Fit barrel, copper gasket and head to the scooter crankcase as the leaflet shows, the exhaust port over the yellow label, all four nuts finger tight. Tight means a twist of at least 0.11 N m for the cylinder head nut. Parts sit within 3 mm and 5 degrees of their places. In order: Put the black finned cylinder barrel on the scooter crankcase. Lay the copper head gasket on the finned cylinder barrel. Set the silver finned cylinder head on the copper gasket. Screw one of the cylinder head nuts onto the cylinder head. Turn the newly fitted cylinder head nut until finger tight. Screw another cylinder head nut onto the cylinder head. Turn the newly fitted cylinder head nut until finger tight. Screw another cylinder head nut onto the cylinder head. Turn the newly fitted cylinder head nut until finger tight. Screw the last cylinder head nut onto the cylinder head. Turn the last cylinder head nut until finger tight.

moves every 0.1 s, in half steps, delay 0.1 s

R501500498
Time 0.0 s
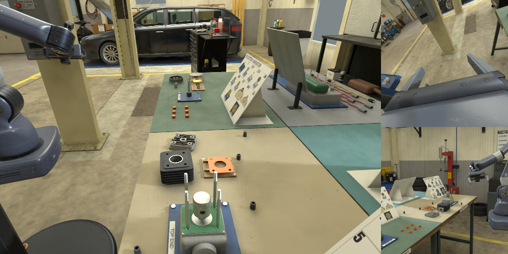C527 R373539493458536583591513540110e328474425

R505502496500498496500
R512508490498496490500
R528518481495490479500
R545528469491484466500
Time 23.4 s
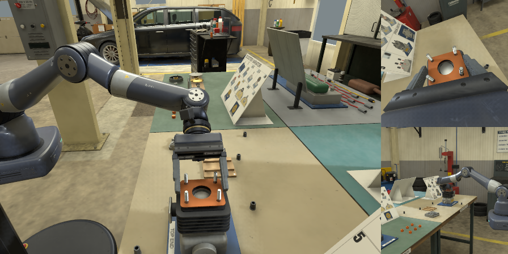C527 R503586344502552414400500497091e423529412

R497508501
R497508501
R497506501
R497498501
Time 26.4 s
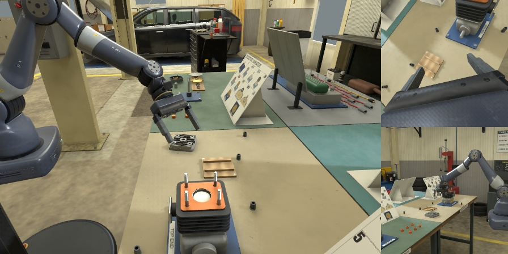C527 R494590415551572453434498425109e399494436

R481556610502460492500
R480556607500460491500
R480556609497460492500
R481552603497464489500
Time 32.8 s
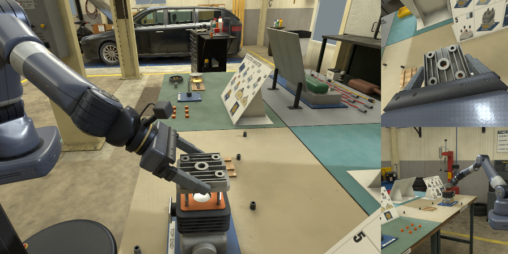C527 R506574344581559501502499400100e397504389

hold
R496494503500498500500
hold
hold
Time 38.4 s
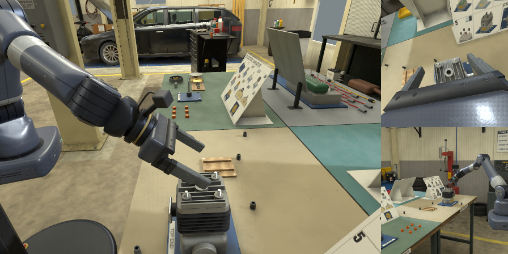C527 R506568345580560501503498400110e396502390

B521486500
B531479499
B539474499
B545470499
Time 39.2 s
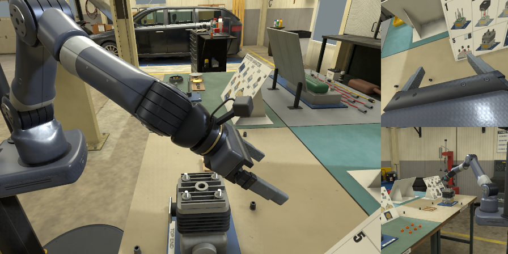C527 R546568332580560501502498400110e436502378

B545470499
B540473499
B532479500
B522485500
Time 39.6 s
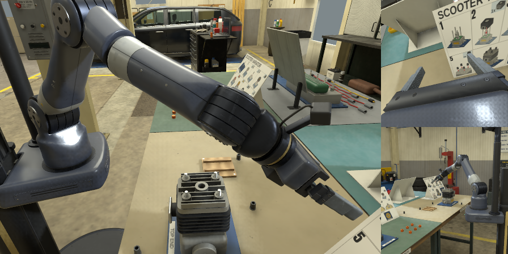C527 R567569325580560501502499400110e456502372

B511492500
hold
hold
hold
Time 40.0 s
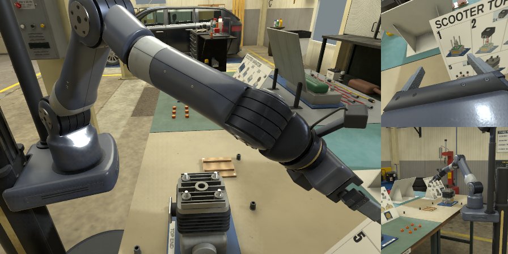C527 R569568324580560501502498400110e459501371

hold
hold
hold
R498502512501502498500
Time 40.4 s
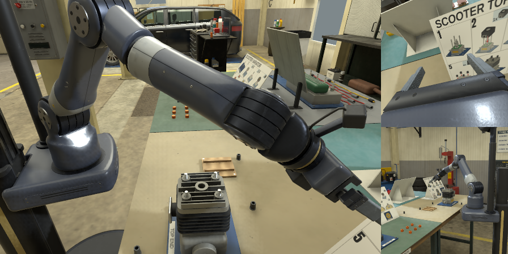C527 R570569324580560501502499400110e459502370

R497506528504504497500
R496512555507508495500
R495516574508512493500
R494522594508518493500
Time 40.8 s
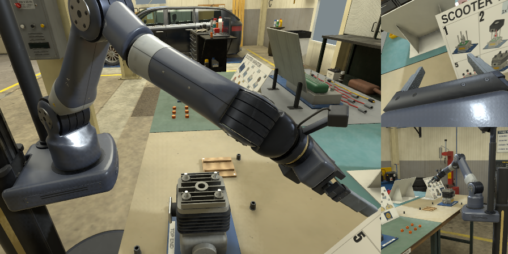C527 R569572337583556497494504400110e458498376

R493528605509520496460
R494532612506520501460
R493532609503520504460
R492532611500518504500
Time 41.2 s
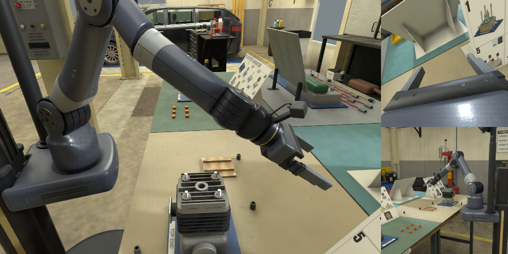C527 R568579362581557487478508403110e459493390

R491532608498518508500
R489534607499518511460
R489534607498516512460
R489536609498516517460
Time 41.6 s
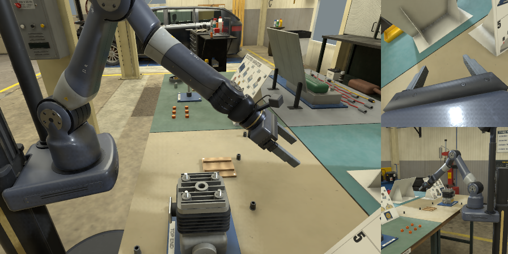C527 R566587386573563475465504406077e461492404

R489536609499516520460
R489536609501514521460
R489534607501514523467
R489534609503514524500
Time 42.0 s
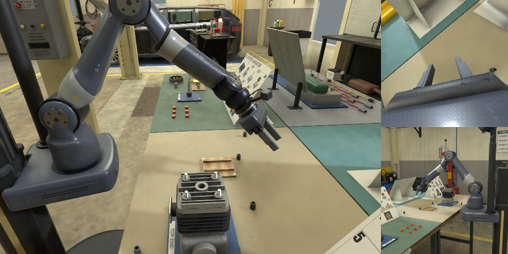C527 R565594407560573469456498410045e465496417

R488536611507512526500
R486536610510512528500
R487536613514512530500
R487536613517508532500
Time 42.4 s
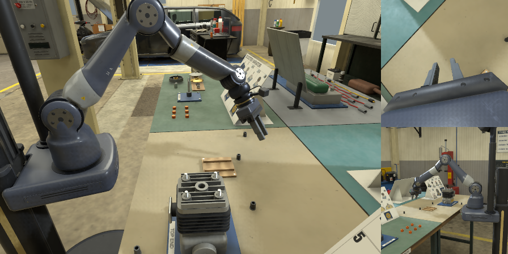C527 R562602432540586470448494415030e471504430

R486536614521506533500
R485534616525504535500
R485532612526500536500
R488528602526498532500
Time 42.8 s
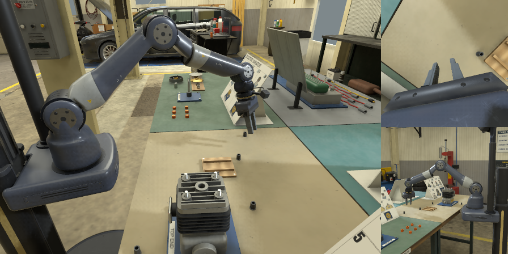C527 R558611461512599487448495415030e478518439

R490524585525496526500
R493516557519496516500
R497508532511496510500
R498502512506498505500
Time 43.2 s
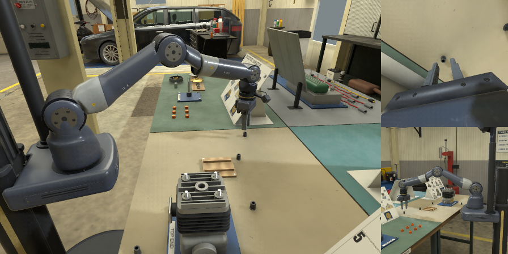C527 R557614473500600499451499413030e482529443

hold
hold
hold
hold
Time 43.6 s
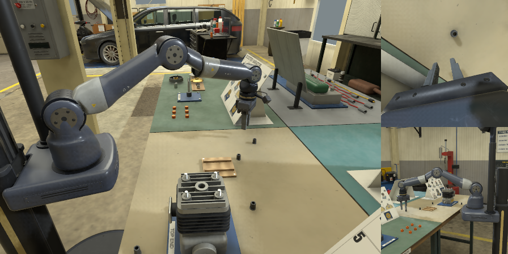C527 R557614473499600499451499413030e483529443

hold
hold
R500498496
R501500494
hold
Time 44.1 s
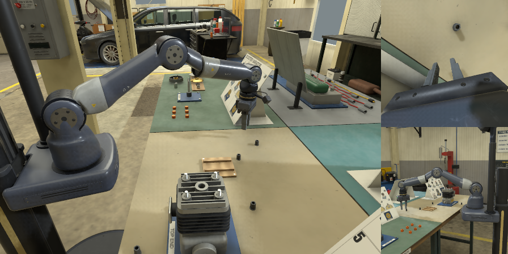C527 R557614472499600499451499413030e483529442

hold
hold
R503498490
R508498477500502500500
R516498456500504500500
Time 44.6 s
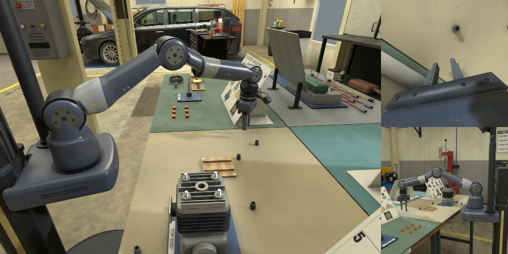C527 R558615470499600499451499413030e483529441

R523498442500504500500
R527498435500506500500
R526498437
R518498453501504498500
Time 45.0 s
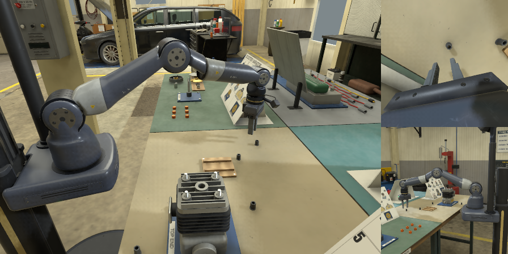C527 R564614457499600499448499415030e486531435

R511498470
R505496487
hold
hold
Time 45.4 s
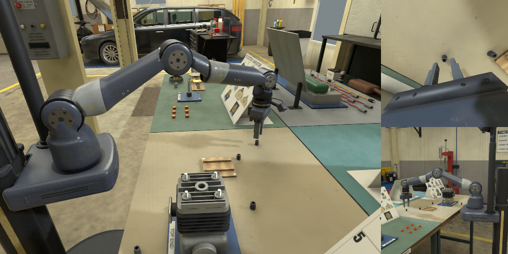C527 R566614453500600500447500416030e487531432

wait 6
R497506501500498500500
R496514503499494502500
R496528503499492502500
R497538501500492500500
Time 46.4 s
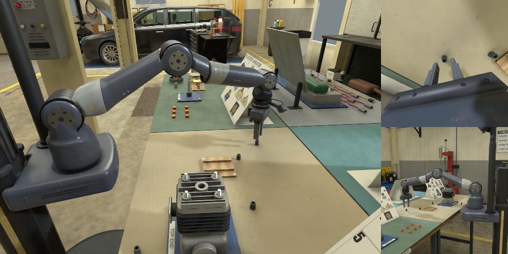C527 R565618454499600499450499414030e488533433

R496534498
R498522499
R498510499
hold
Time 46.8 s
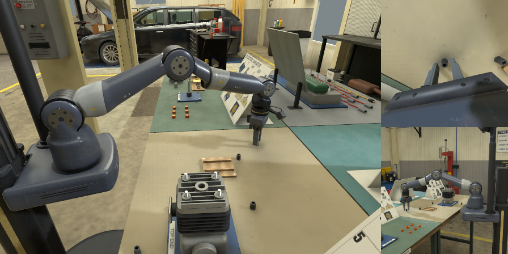C527 R565624454499600499451499413030e489536433

hold
R498498499500500500477
hold
hold
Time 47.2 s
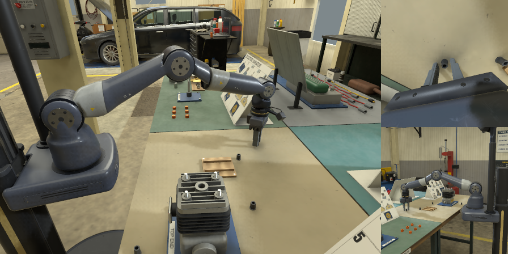C527 R565624454499600499451499413017e489536433

hold
hold
hold
R498498499500500500495
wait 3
R499486497
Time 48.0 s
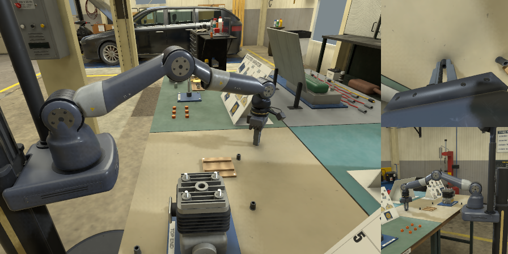C527 R565624454499600499451499413012e489536433

R497472494
R486456470501504498500
R475448444500508500500
R464442423500510500500
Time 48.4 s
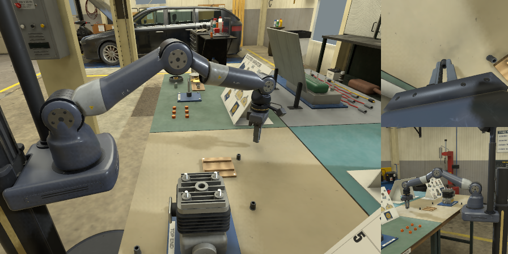C527 R562615448500600499449499414012e486526430

R458442411500510500500
R455440404500510500500
R455442404499512502500
R454440402499512502500
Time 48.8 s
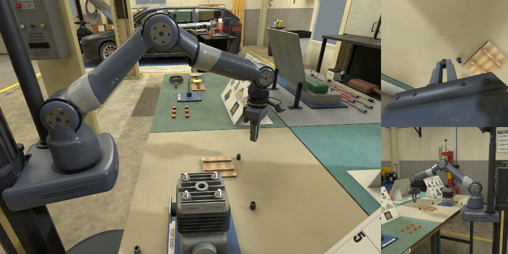C527 R552601425500600500441500420012e477508419

R456442403500512500500
R455442404500512500500
R457442405499510502500
R456440403497512501500
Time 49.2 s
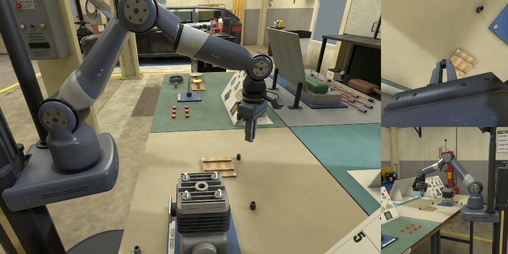C527 R544590407500600500435500424012e467496409

R456440403498512499500
R455442404500512500500
R455446404500512500500
R454452402500512500500
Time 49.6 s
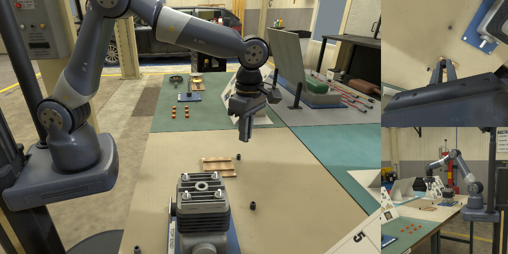C527 R534578385501600500428500431012e456489400

R453460399499510502500
R452472394499512502500
R451484391500512500500
R451496391500512500500
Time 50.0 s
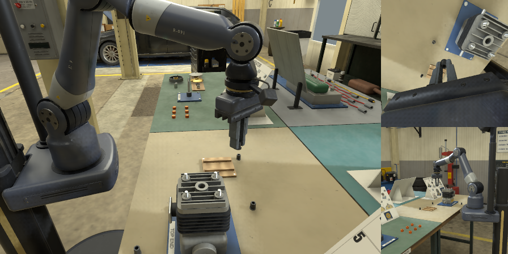C527 R522571359500600500421501438012e449486392

R451504395497512501500
R455508404497510501500
R461508419500508500500
R477514450500506500500
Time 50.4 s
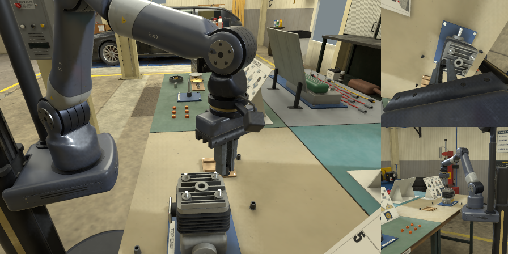C527 R514573341500600500418500443012e446486384

R489520478
R496514495
R498504499
hold
